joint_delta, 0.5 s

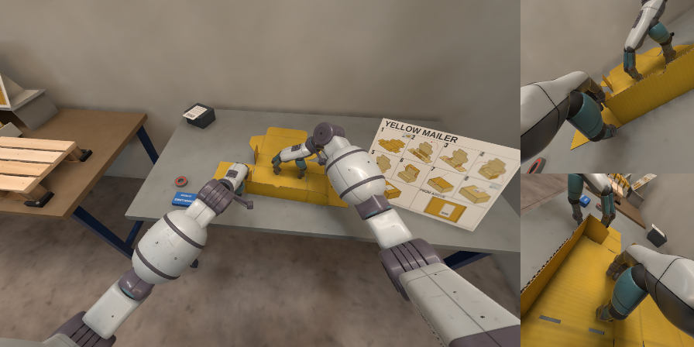R joints 51 19 -28 77 60 -79 -53, 747 -82 822, 0 0 -100, 25 97 0, 76, tips 19 9 153, 28 106 154, 6 104 154. L joints 25 26 -30 115 -2 -57 35, 662 107 842, 35 -5 -94, -93 12 -35, 44, tips 21 -25 153, 29 -89 155, 6 -90 155. Torso joints 526. Base. Head 3 49. Camera 153 5 1498, 65 4 -76, 6 -100 0

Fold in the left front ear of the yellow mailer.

R499497491481492504490497t502503500i502498501m500501501 L549455475492528384477469t502479496i500513498m500507499 T498 B500500500
